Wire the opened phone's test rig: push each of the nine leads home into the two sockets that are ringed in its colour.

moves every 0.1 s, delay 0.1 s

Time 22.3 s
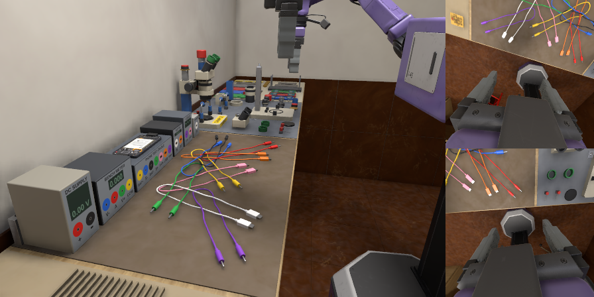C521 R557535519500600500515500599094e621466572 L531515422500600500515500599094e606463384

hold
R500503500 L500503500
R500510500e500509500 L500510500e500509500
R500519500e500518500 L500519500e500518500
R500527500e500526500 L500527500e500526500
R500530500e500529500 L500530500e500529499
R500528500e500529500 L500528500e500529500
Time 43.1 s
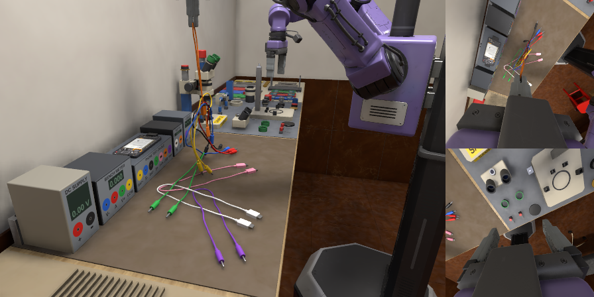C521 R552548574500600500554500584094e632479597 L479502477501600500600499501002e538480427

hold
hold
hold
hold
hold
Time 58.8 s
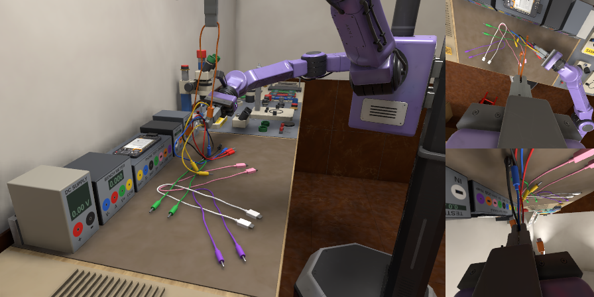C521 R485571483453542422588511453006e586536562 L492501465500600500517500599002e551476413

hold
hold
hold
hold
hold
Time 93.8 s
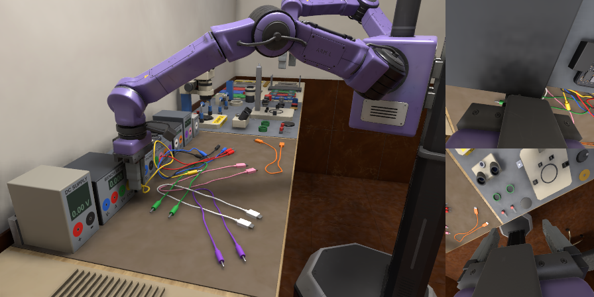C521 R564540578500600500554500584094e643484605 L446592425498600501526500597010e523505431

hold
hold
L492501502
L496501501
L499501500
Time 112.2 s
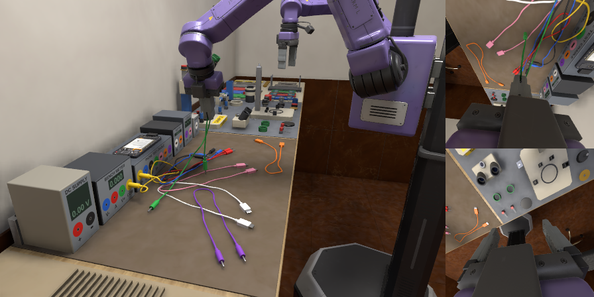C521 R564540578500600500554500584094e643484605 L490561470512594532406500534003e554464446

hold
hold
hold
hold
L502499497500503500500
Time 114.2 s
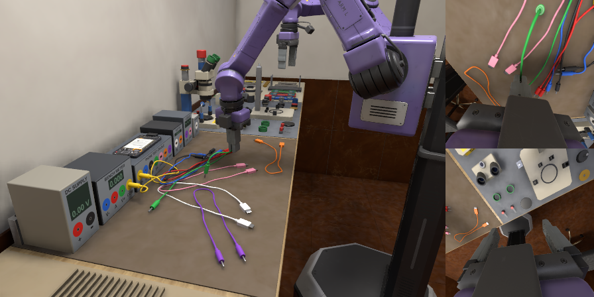C521 R564540578500600500554500584094e643484605 L511594481504600504422501563003e553469468

L516525515
L509512508498500502510
hold
hold
hold
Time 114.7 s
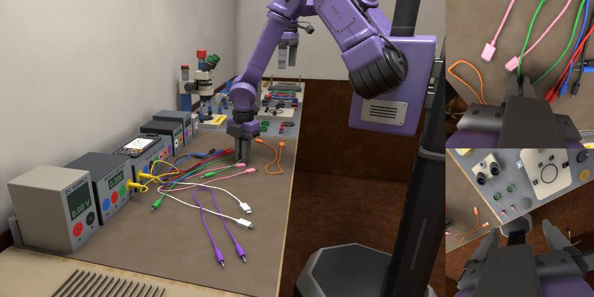C521 R564540578500600500554500584094e643484605 L515601484500600500422500563013e554472475

L500499500
L500493500
L500483500
L500465500
L500450500
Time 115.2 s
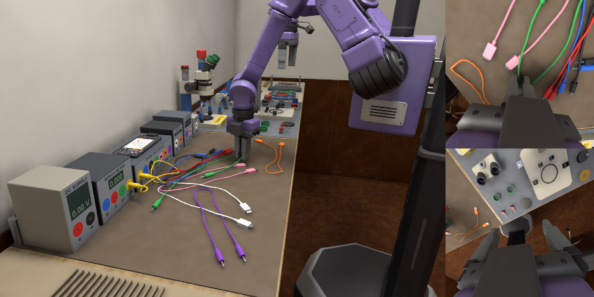C521 R564540578500600500554500584094e643484605 L515596485500600500422500563013e557470474

L500450500
L501460500
L500477500
hold
hold
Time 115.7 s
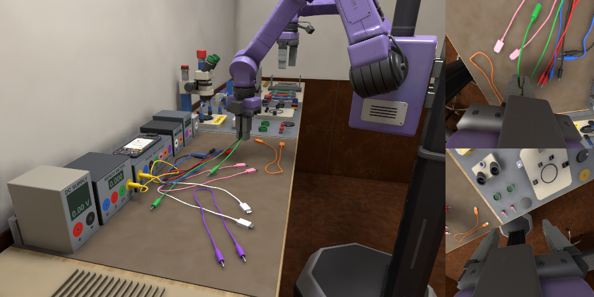C521 R564540578500600500554500584094e643484605 L515582485500600500422500563013e568463471

hold
hold
L501498500500500500511
L500497500
L500493499
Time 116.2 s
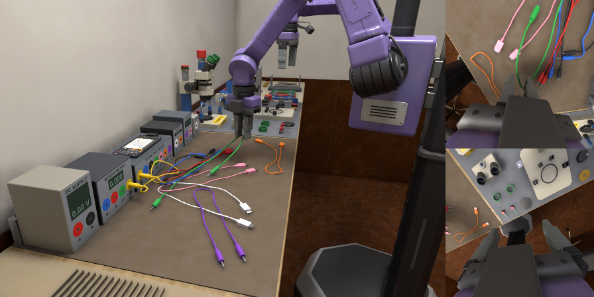C521 R564540578500600500554500584094e643484605 L515581485500600500422500563024e568463471

L498490497
L491490489500498500500
L482492479500496500500
L469495464500493500500
L459498451500490500500
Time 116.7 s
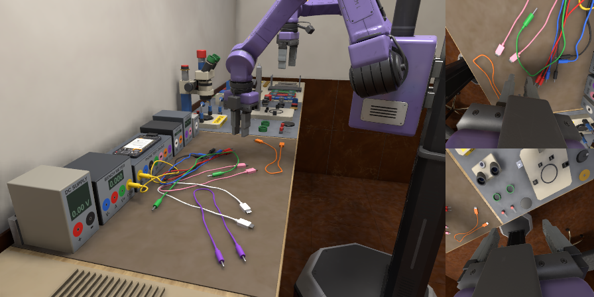C521 R564540578500600500554500584094e643484605 L509578478500600501419500559024e567462468

L450499442499489500500
L448500438499488500500
L446500436499488501500
L446500435499487501500
L445501435499487501500
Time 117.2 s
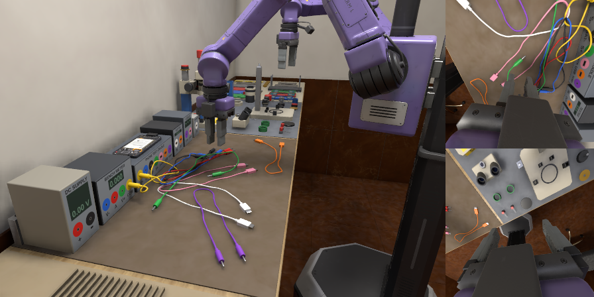C521 R564540578500600500554500584094e643484605 L488578454500600501411500545024e553467459

L445501435499487501500
L445504435500488501500
L446508435500488501500
L449517438499488500500
L454524444499489500500
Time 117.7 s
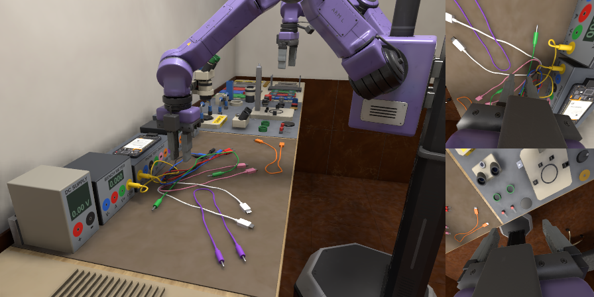C521 R564540578500600500554500584094e643484605 L469580431500600501405500531024e537479447

L465524458499492501500
L477519473500495501500
L488511486
hold
hold
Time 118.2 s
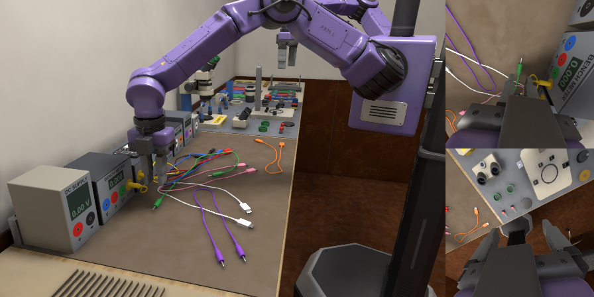C521 R564540578500600500554500584094e643484605 L459587420501600500403501524024e529490441

hold
hold
hold
L501504501499499500496
L502510502
L504522502
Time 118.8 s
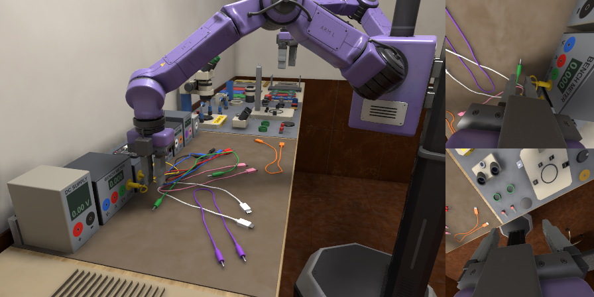C521 R564540578500600500554500584094e643484605 L459588420500600500403500523020e528490441

L504531502500499501500
L503531501
L502525501500499501500
L500514501
L499506501
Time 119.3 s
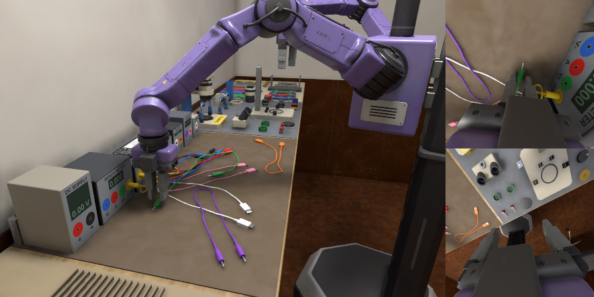C521 R564540578500600500554500584094e643484605 L460598420500600499402500522020e526494441

L498502501
hold
L499503500
L499505500
L499507500
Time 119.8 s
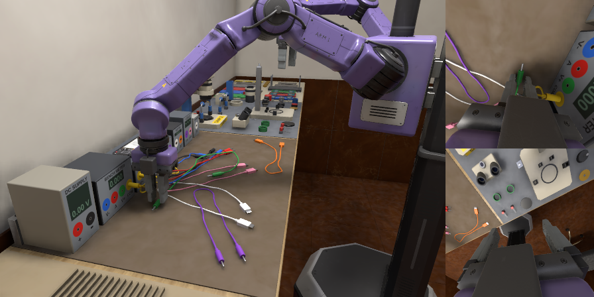C521 R564540578500600500554500584094e643484605 L460599421499600499402499522020e525496441

L500508500
L500506500
hold
hold
hold
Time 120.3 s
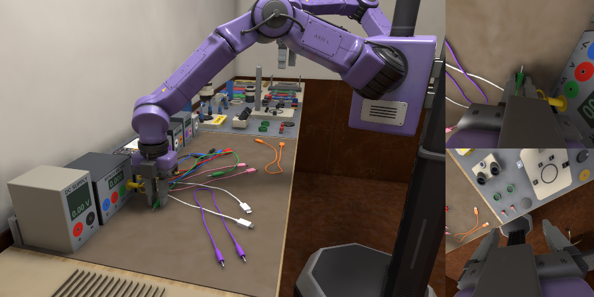C521 R564540578500600500554500584094e643484605 L460602421499600499402499522020e525497441

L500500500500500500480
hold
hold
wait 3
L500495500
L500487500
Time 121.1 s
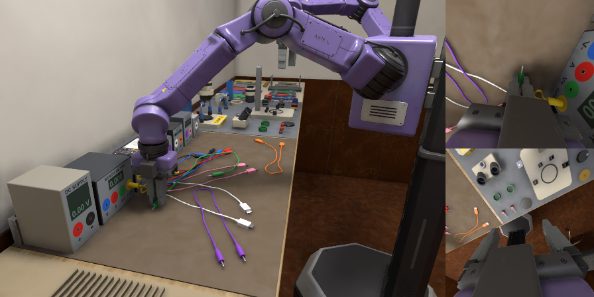C521 R564540578500600500554500584094e643484605 L460601421499600499402499522011e525497441

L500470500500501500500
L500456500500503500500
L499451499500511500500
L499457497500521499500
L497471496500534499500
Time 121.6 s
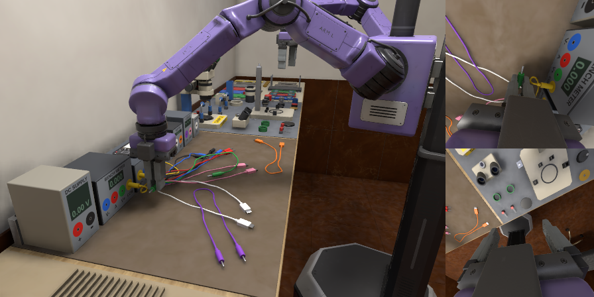C521 R564540578500600500554500584094e643484605 L459587420499600500405499531012e529489441

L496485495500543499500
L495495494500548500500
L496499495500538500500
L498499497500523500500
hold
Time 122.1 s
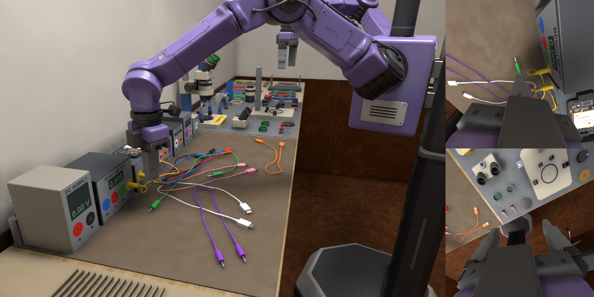C521 R564540578500600500554500584094e643484605 L458583418499600500434500575000e530488434

L500500500
hold
L500500500500500500516
hold
hold
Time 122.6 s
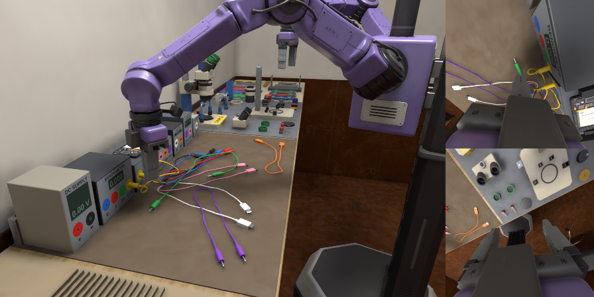C521 R564540578500600500554500584094e643484605 L458583418499600500435500576016e530488434

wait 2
L500500500500498500500
L500500500500495500500
L501501499500487500500
L501502499501476499500
L502506498501467499500
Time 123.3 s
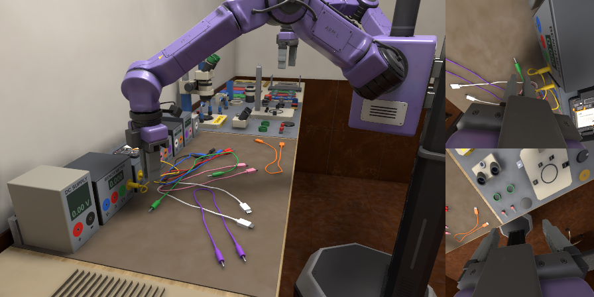C521 R564540578500600500554500584094e643484605 L458583418499600500430500571016e530488435

L502509498501461499508
L502511499501465499500
L501509499501474500500
L501506500501485500500
hold
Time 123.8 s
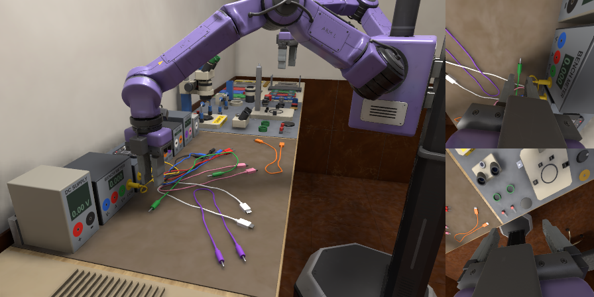C521 R564540578500600500554500584094e643484605 L458587418500600502406500533024e528490438

L500501500
hold
hold
hold
L501504501499500500495
L501510502
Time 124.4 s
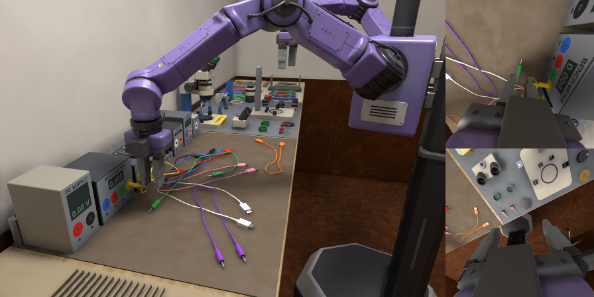C521 R564540578500600500554500584094e643484605 L458587418500600502405500531019e528491438

L502522503
L501531503
L501532502
L500525501
L500514500
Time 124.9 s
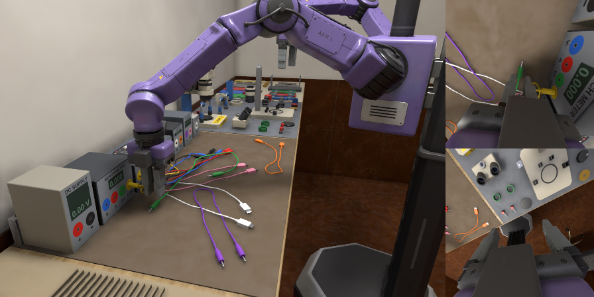C521 R564540578500600500554500584094e643484605 L459597419501600501405500531019e526496438

hold
hold
hold
L500503500
L500506500
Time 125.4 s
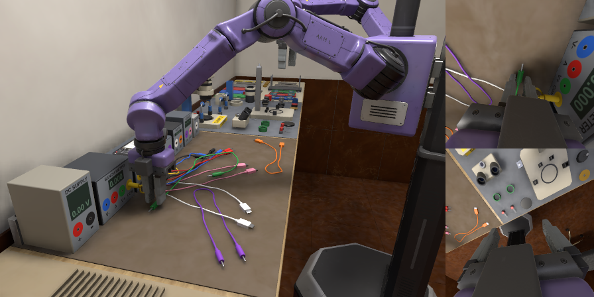C521 R564540578500600500554500584094e643484605 L459599419500600501405500531019e525497438

L500508500
L500508500
L500506500
hold
hold
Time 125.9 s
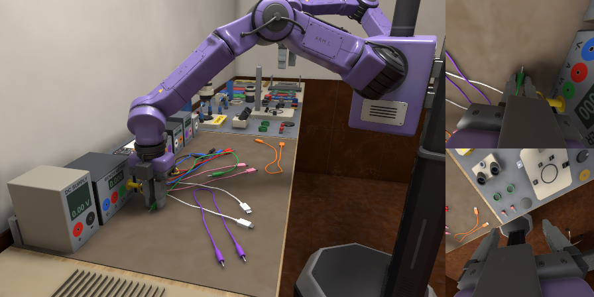C521 R564540578500600500554500584094e643484605 L459601419500600501405500531019e524498438

hold
L500500501500500500481
hold
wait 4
L501495500
L501487500
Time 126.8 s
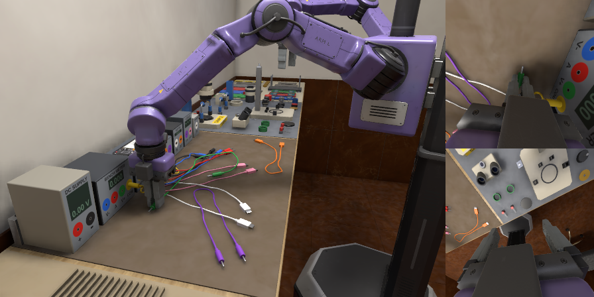C521 R564540578500600500554500584094e643484605 L459601419500600501405500531011e524498438

L501471501500501500500
L501456504500504500500
L502451513499514500500
L505456524499526500500
L507471536499540500500
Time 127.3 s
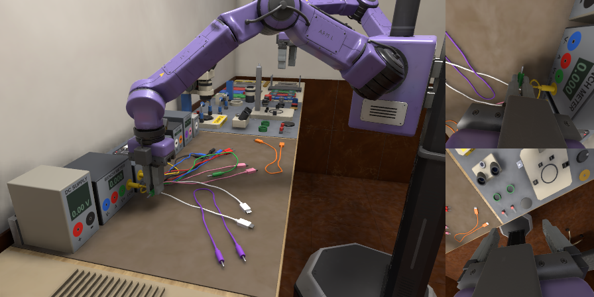C521 R564540578500600500554500584094e643484605 L459589421500600501407500538011e529489440

L508485546500549500500
L509494551500555499500
L510498553500557499500
L510499554500558500500
L510500554500558500500
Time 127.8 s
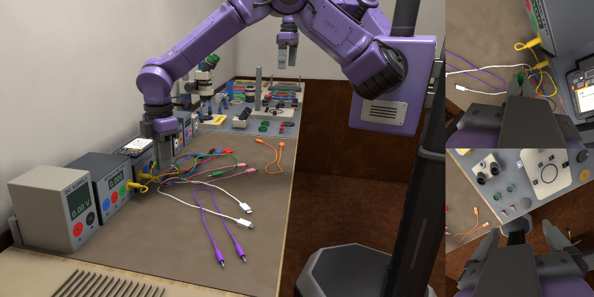C521 R564540578500600500554500584094e643484605 L463583439501600500452501588011e533482443

L506500552501555500500
L501500548500550500500
L494504538500538500500
L489509527500525500500
L489518515501513500500
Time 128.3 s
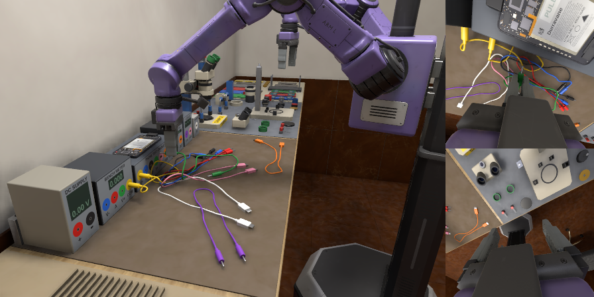C521 R564540578500600500554500584094e643484605 L464584458500600499518501598011e533484446

L492525507
L496525502
L498519500
L500511500
hold
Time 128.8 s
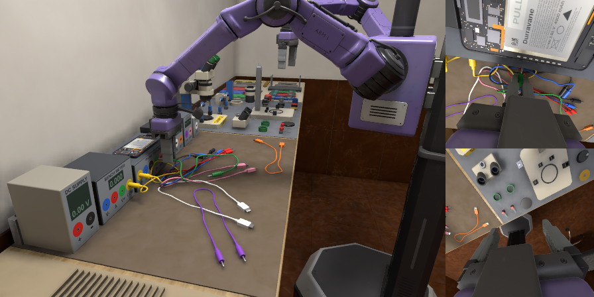C521 R564540578500600500554500584094e643484605 L461592460500600500526500597011e529489447

hold
hold
hold
L497500501
L494500502
L492500502
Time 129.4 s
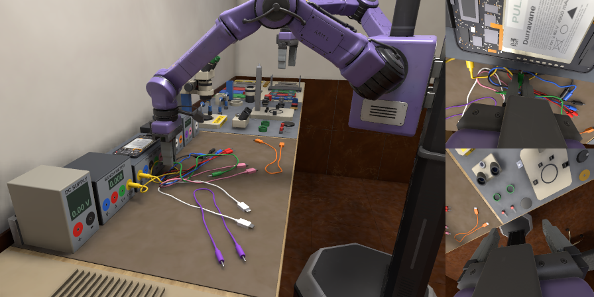C521 R564540578500600500554500584094e643484605 L461593461500600500526500597011e528490447

L491499502
L493499502
hold
hold
hold
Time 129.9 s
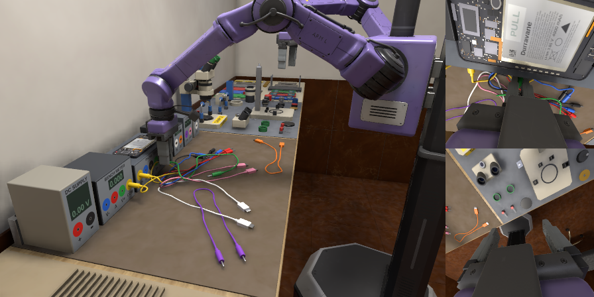C521 R564540578500600500554500584094e643484605 L459592461500600500526500597011e527492447

hold
L496500501
L493500502
L487500503
L483500504
L483500504
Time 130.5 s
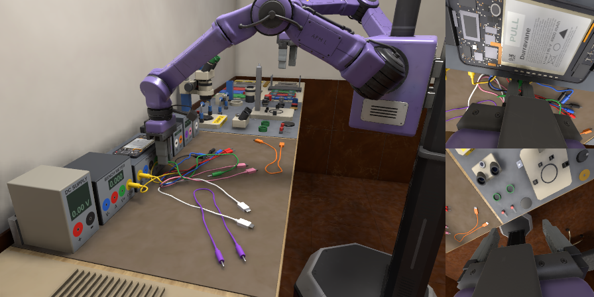C521 R564540578500600500554500584094e643484605 L457592461501600500526500597011e526494448

L485500504
hold
L487501503500499503500
L490501502
L494501502
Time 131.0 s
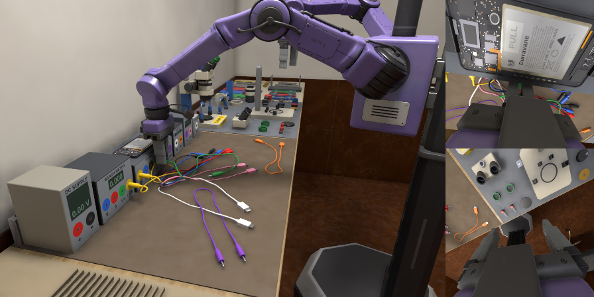C521 R565540578500600500554500584094e643484605 L456592462503600499526500597011e525496449

L497501501
L499500500
L500500500
hold
hold
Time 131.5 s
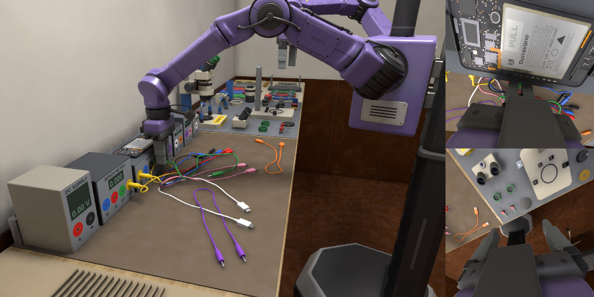C521 R564540578500600500554500584094e643484605 L456592462501600499526500597011e526494449

hold
hold
L500500501500500501510
L500500500500500501507
L500500500
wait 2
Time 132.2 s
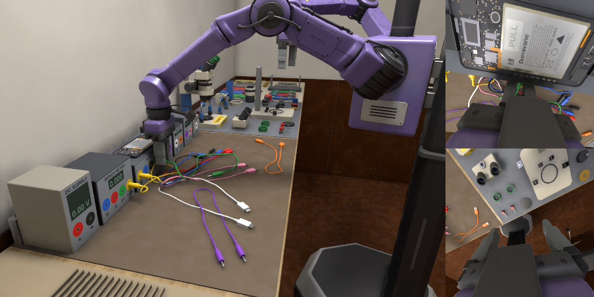C521 R564540578500600500554500584094e643484605 L456592462500600499526501597018e526493449

L501500500500500499500
L502500500
L503500499
L503500499
hold
hold
